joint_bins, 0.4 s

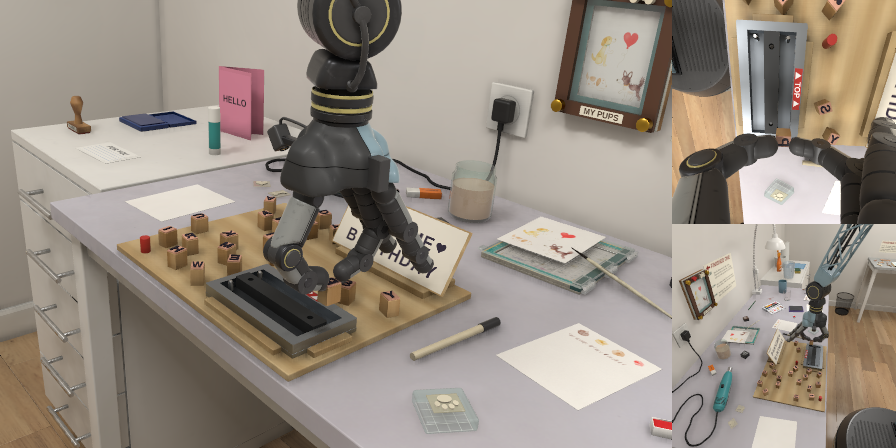R joints 27 35 -2 122 2 23 -28, 533 -260 69, 0 0 -100, 100 -5 0, 12, tips 0 -20 158, 30 115 165, 0 16 160, -30 113 166. Torso joints 476. Base. Camera 75 -712 399, 66 65 -38, 72 -70 5

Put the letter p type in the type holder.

128 132 128 127 128 125 128 0 128 128 128 128 128 128 128 128 128 128 128 128 128 128 128 128
